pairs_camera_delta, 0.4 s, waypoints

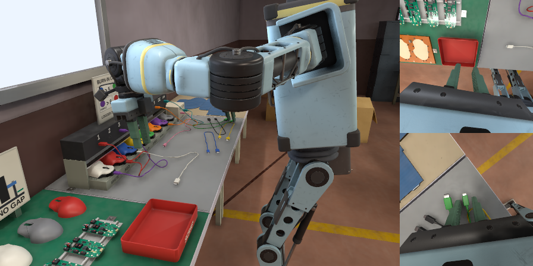R 185 -82 1672, 26 76 59, 77 21 -61, 26. L -152 22 749, 15 95 29, 41 -33 85, 28. Base. Camera 526, -1 -94 -35

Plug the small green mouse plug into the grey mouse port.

R: position x=+0 y=+9 z=+3 | L: position x=+0 y=+0 z=+0 | base forward=+0 left=+0 turn_left=+0.0
